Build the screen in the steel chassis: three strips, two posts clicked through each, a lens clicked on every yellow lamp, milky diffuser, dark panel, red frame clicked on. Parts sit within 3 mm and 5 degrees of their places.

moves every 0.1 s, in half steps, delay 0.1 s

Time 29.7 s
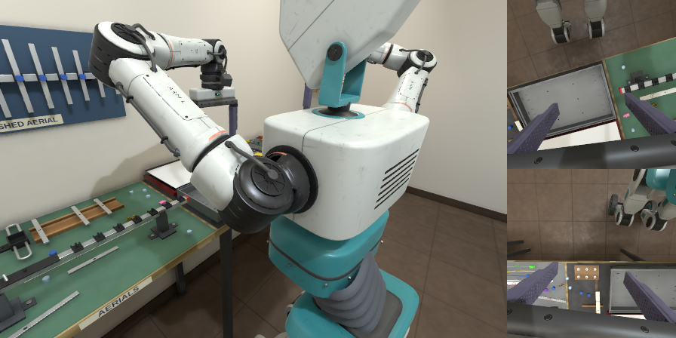C525 R564549482500600500427500432128e631502457 L472564427500600500427500432128e448501356

hold
B500500498
B500500492
B500500484
B500500476
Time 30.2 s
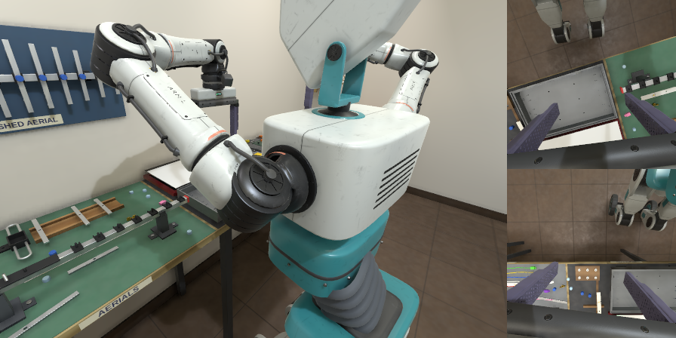C525 R566549482500600500426500433128e632502456 L473564429500600500426500433128e448501357

R502500499 B500500468
B500500461
L503500501 B500500454
B500500447
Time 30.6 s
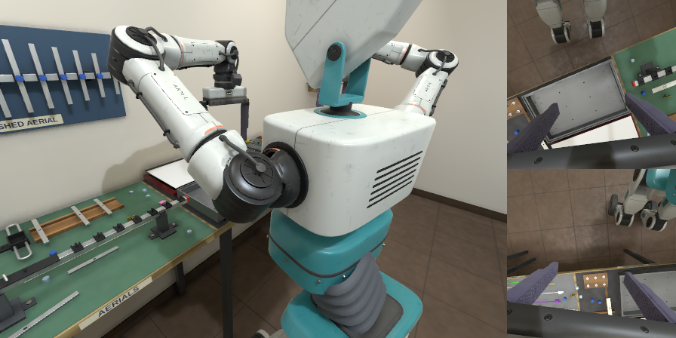C525 R579549480500600500419500441128e641502448 L481564437500600500419500441128e448501367

R503500501 B500500441
B500500437
B500500432
B500500427
